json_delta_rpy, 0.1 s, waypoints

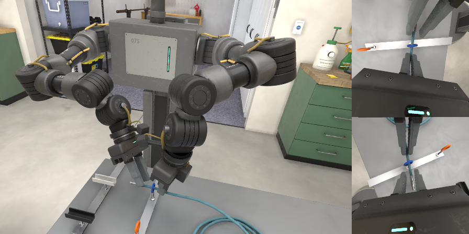R 558 127 62, 30 52 -80, 95 -21 22, 22. L 576 192 67, -7 -20 -98, -96 27 1, 6. Camera 977 285 514, -86 -16 -48, -22 97 7

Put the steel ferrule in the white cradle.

{"right": {"position": {"x": 4.0, "y": 9.4, "z": -12.0}, "rotation": {"roll": 0.2, "pitch": -0.4, "yaw": 0.1}}, "left": {"position": {"x": -3.3, "y": -12.7, "z": -4.0}, "rotation": {"roll": -0.1, "pitch": 0.0, "yaw": 0.0}, "grip": 0.00}}
